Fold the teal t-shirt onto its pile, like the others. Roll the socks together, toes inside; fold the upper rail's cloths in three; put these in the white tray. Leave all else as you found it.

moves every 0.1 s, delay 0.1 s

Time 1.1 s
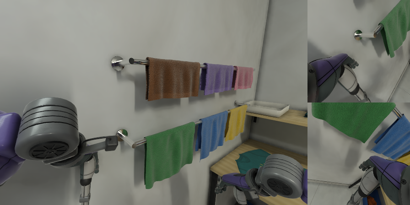C511 R563605342500600500475500597096t515488623i521606624m504606625r487607622e619562262 L460568322500600500525500403096t515512623i521394624m504394625r487393622e399536266 E485511

hold
E491499
E467498
E433496
E399494
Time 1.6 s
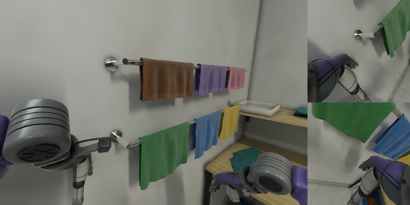C511 R556605346500600500468500595096t515488623i521606624m504606625r487607622e617562270 L454568319500600500532500405096t515512623i521394624m504394625r487393622e397536259 E482511

E375492
E363491
E368492
E387493
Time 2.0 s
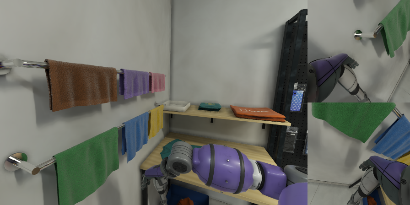C509 R490606358500600500426500567096t515488623i521606624m504606625r487607622e581563322 L414569285500600500574500433096t515512623i521394624m504394625r487393622e395537204 E452509

E418495
hold
hold
hold
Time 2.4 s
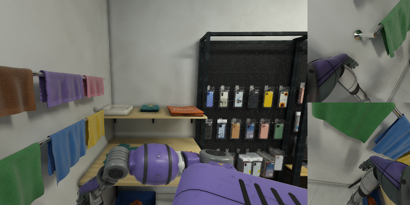C508 R447607348500600500408500538096t515488623i521606624m504606625r487607622e544563343 L400569253500600500592500462096t515512623i521394624m504394625r487393622e408537170 E433508

hold
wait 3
B497500500
B485500500
B469500500
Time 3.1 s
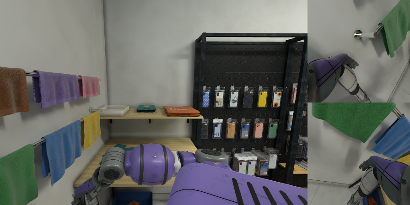C508 R445607347500600500407500537096t515488623i521606624m504606625r487607622e543563344 L400569251500600500593500463096t515512623i521394624m504394625r487393622e409537169 E432508

B455500500
B448500500
B448500499
B455500499
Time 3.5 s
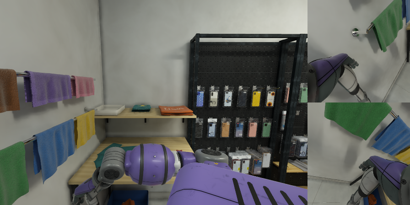C508 R445607347500600500407500537096t515488623i521606624m504606625r487607622e542563344 L399569252500600500593500463096t515512623i521394624m504394625r487393622e409537169 E432508

B469500500
B486500500
B499498496
B503495488
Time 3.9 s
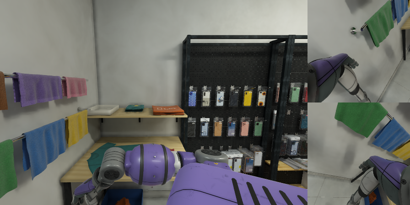C508 R444606347499600500407499537096t515488623i521606624m504606625r487607622e541563344 L399569252500600500593500463096t515512623i521394624m504394625r487393622e408537170 E432508

B503492479
B501488469
B501485461
B501482454
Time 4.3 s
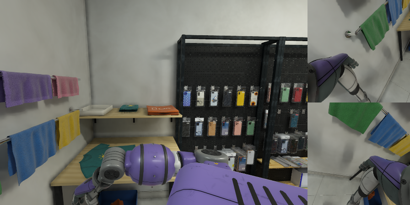C508 R445607347500600500407500537096t515488623i521606624m504606625r487607622e543563344 L400569252500600500593500463096t515512623i521394624m504394625r487393622e409537169 E432508

B501479446
B501476439
B501474434
B501472429
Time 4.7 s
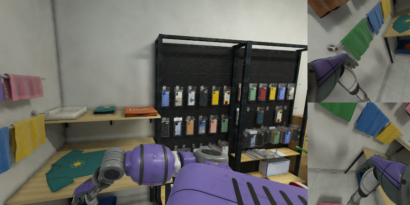C508 R445607347500600500407500537096t515488623i521606624m504606625r487607622e543563344 L400569252500600500593500463096t515512623i521394624m504394625r487393622e409537169 E432508

B501470422
B501468418
B502467416
B502467415
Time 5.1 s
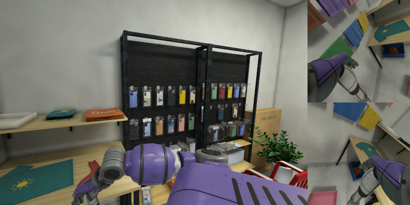C508 R445607347500600500407500537096t515488623i521606624m504606625r487607622e543563344 L400569252500600500593500463096t515512623i521394624m504394625r487393622e409537169 E432508

B501467416
B501467416
B501468417
B501469418
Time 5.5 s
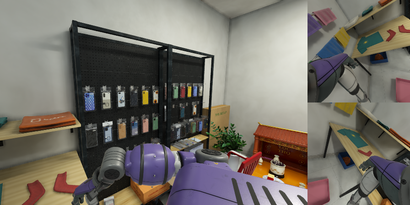C508 R445607347500600500407500537096t515488623i521606624m504606625r487607622e547563345 L400569252500600500593500463096t515512623i521394624m504394625r487393622e408537174 E432508

B501470422
B502471425
B502473431
B502475436
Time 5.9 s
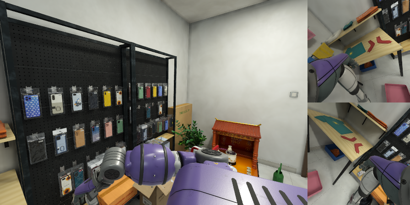C508 R445607347500600500407500537096t515488623i521606624m504606625r487607622e543563344 L400569251500600500593500463096t515512623i521394624m504394625r487393622e409537169 E432508

B501477443
B501480450
B501483456
B501487464
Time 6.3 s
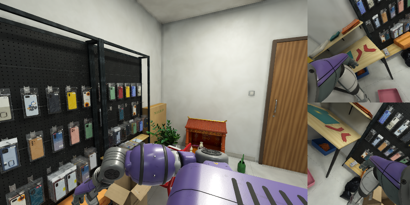C508 R445607347500600500407500537096t515488623i521606624m504606625r487607622e543563344 L400569251500600500593500463096t515512623i521394624m504394625r487393622e409537169 E432508

B501490474
B501493483
B501497492
hold
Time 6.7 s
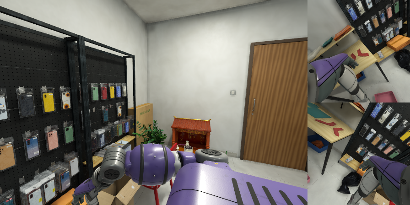C508 R445607347500600500407500537096t515488623i521606624m504606625r487607622e543563344 L400569251500600500593500463096t515512623i521394624m504394625r487393622e409537169 E432508

hold
hold
hold
hold
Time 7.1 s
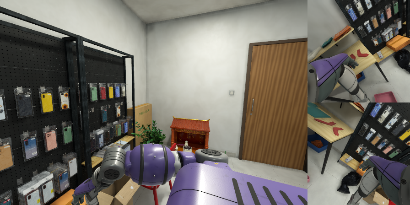C508 R445607347500600500407500537096t515488623i521606624m504606625r487607622e543563344 L400569252500600500593500463096t515512623i521394624m504394625r487393622e409537169 E432508

E511507
E534522
E567543
E601564
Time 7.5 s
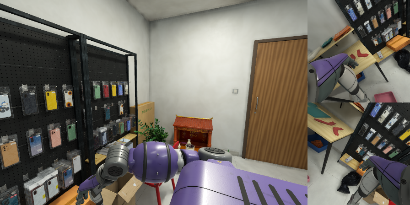C510 R450606349500600500409500541096t515488623i521606624m504606625r487607622e548563342 L401569256500600500591500459096t515512623i521394624m504394625r487393622e407537173 E434510

E629581
E645592
E648594
E637587
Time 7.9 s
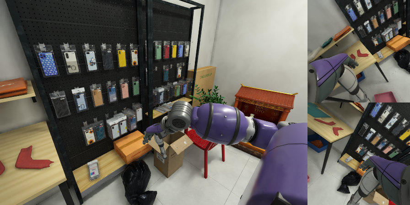C527 R511599359500600500437500578096t515488623i521606624m504606625r487607622e594556308 L424562298500600500563500422096t515512623i521394624m504394625r487393622e392530221 E461527

E614572
E581551
hold
hold
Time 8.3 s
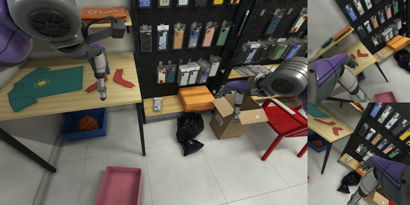C546 R574592338500600500484500599096t515488623i521606624m504606625r487607622e622549253 L469555328500600500516500401096t515512623i521394624m504394625r487393622e403523278 E491545

hold
hold
hold
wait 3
B502502500
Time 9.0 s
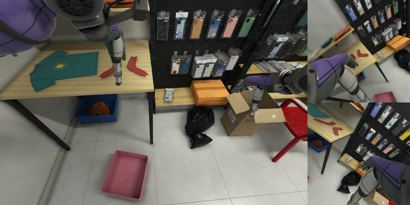C548 R582591333500600500491500600096t515488623i521606624m504606625r487607622e623548245 L476554331500600500509500400096t515512623i521394624m504394625r487393622e407522285 E495548

B504504500
B506506500
B506506500
B506506500
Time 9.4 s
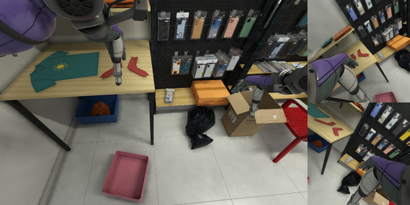C548 R582591333500600500491500600096t515488623i521606624m504606625r487607622e623548245 L476554331500600500509500400096t515512623i521394624m504394625r487393622e407522285 E495548

B505505500
B503503500
hold
hold
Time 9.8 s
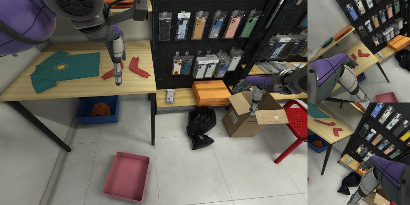C548 R582591333500600500491500600096t515488623i521606624m504606625r487607622e623548244 L476554331500600500509500400096t515512623i521394624m504394625r487393622e407522285 E495548

B501500500
hold
B501501500
B501502500
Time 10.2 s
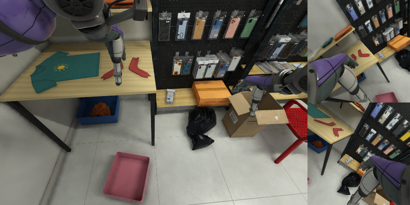C548 R582591333500600500491500600096t515488623i521606624m504606625r487607622e623548245 L476554331500600500509500400096t515512623i521394624m504394625r487393622e407522285 E495548

B502502500
B502502500
B502502500
B502502500
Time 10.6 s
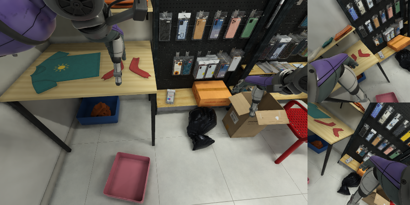C548 R582591333500600500491500600096t515488623i521606624m504606625r487607622e623548245 L476554331500600500509500400096t515512623i521394624m504394625r487393622e407522285 E495548

B502502500
B503502500
B503503500
B503503500
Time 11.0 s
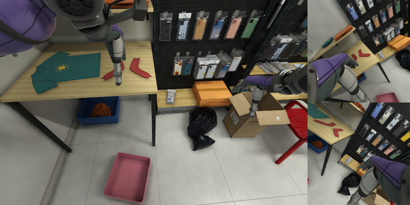C548 R582591333500600500491500600096t515488623i521606624m504606625r487607622e623548245 L476554331500600500509500400096t515512623i521394624m504394625r487393622e407522285 E495548

B503503500
B504503500
B504504500
B504504500
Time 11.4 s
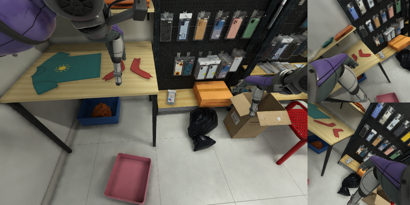C548 R582591333500600500491500600096t515488623i521606624m504606625r487607622e623548245 L476554331500600500509500400096t515512623i521394624m504394625r487393622e407522285 E495548

B504504500
B504504500
B500500500
hold
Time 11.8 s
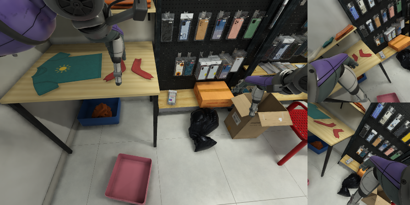C548 R582591333500600500491500600096t515488623i521606624m504606625r487607622e623548245 L476554331500600500509500400096t515512623i521394624m504394625r487393622e407522285 E495548

hold
hold
hold
hold
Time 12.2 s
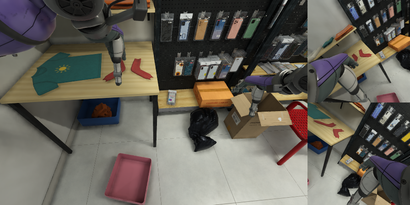C548 R582591333500600500491500600096t515488623i521606624m504606625r487607622e623548245 L476554331500600500509500400096t515512623i521394624m504394625r487393622e407522285 E495548

hold
hold
hold
hold
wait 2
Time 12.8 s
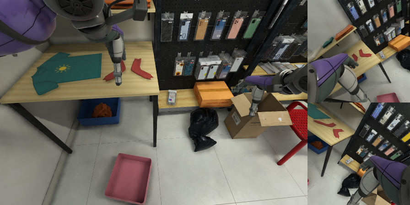C548 R582591333500600500491500600096t515488623i521606624m504606625r487607622e623548245 L476554331500600500509500400096t515512623i521394624m504394625r487393622e407522285 E495548

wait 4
B499499500
B497498500
B496496500
B496496500
B500500500
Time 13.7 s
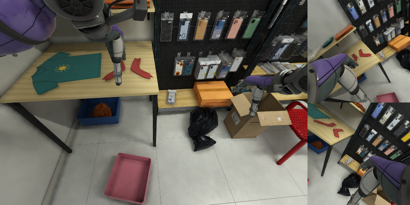C548 R582591333500600500491500600096t515488623i521606624m504606625r487607622e623548245 L476554331500600500509500400096t515512623i521394624m504394625r487393622e407522285 E495548

R494504500500498500500 L496508499
R485509500500495500500 L488519497
R477516499500491500500 L481532494
R472521497500488500500 L479540490
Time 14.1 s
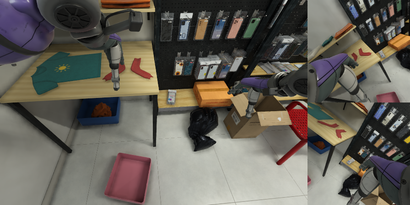C548 R577595333500600500484500599096t515488623i521606624m504606625r487607622e622552246 L472561329500600500509500400096t515512623i521394624m504394625r487393622e403526282 E495548

R467525497500487500500 L476546489
R464525497500487500500 L473548490e475522475
R464525497500487500500 L472549489e477520473
R466525497500487500500 L474548488e478520472
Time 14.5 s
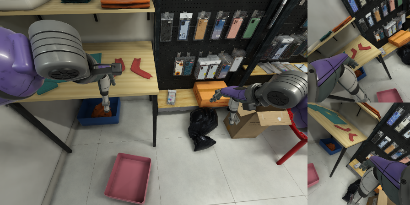C548 R564604332500600500468500595096t515488623i521606624m504606625r487607622e618561249 L463578325500600500509500400096t515512623i521394624m504394625r487393622e395534275 E495548

R466525497500487500500 L475547488e481519472
R465526496500486500500 L474547488
R464527496500486500500 L474547486
R463529494500486500500 L474548483
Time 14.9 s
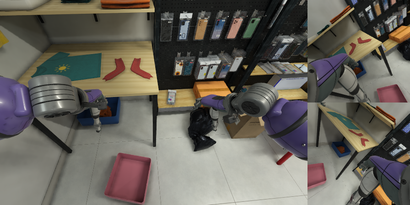C548 R550615330500600500450500587096t515488623i521606624m504606625r487607622e611571253 L452598320500600500509500400096t515512623i521394624m504394625r487393622e387542263 E495548

R462529494501486501500 L474546482
R463529493501486501500 L475545481499500500500
R463530492500485500500 L476545480498500500500e492506477
R461531491500484500500 L476545478497500500500e493504479
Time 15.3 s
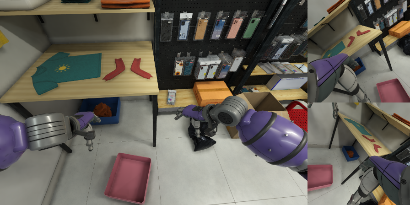C548 R534627328500600500434500575096t515488623i521606624m504606625r487607622e603580256 L441617313500600499509499400096t515512623i521394624m504394625r487393622e382548251 E495548

R460532491500484500500 L476544476496500499500e494504480
R460532490500484500500 L476543475496500499500e495504482
R459533489500484500500 L477542473496500500500
R460533488500484500500 L478540472496500500500
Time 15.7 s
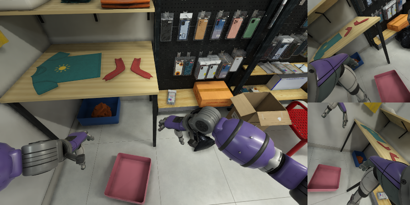C548 R515642323500600500416500554096t515488623i521606624m504606625r487607622e590589261 L430638301501600493508493401096t515512623i521394624m504394625r487393622e379550241 E495548

R460534487500484500500 L478540471496500500500
R459535487500484500500 L477541470496500500500
R458535487500484501500 L478541470496500500500
R459534488500484501500 L478540471496500499500
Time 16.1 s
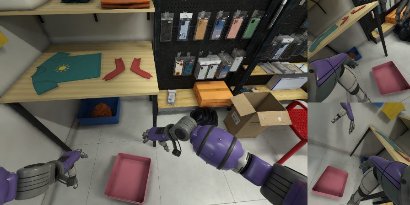C548 R500655318500600500407501536096t515488623i521606624m504606625r487607622e580593264 L422653289501599487508487401096t515512623i521394624m504394625r487393622e378552237 E495548

R467527490500486500500 L482533476497500499500
R474521492501489500500 L486526481497500500500
R486511496 L493513490
R495505498500498500500 L498505496
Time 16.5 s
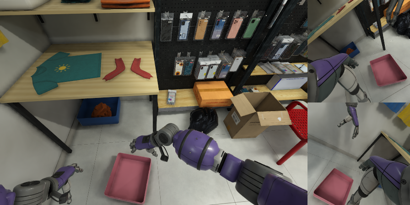C548 R487666314500600500402500518096t515488623i521606624m504606625r487607622e567596268 L415666280501599483508483402096t515512623i521394624m504394625r487393622e379556234 E495548

hold
hold
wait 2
L500500501
hold
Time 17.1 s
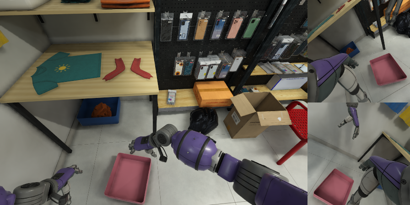C548 R486666314500600500402500517096t515488623i521606624m504606625r487607622e565597268 L415666279501598483508483402096t515512623i521394624m504394625r487393622e379556234 E495548

hold
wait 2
R500503499 L500503500
R500507499e500507499 L500507499e500507499
R500511498499500500500e501514499 L500511498e499512496
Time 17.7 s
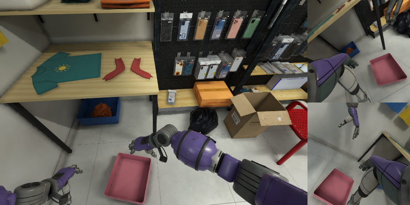C548 R486667314500600500402500517096t515488623i521606624m504606625r487607622e565597268 L415667279501598483508483402096t515512623i521394624m504394625r487393622e379556234 E495548

R500514499e502518499 L500513498499500500500e498516495
R500515500e502520500 L500515499e498518495
R500519499e502524500 L500519499e499522496
R500522500e502525500 L500521500e499524497
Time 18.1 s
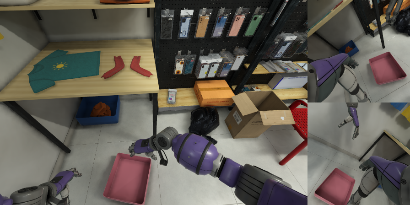C548 R487667310500600499402500518096t515488623i521606624m504606625r487607622e566596265 L415666276501598482508482402096t515512623i521394624m504394625r487393622e379556230 E495548

R500525501e500525500 L500524501e500525498
R500526501e499525499 L500526500e501527498
R500523500e500524499 L500524500e500524498
R500521500e501523500 L500522500e500523498
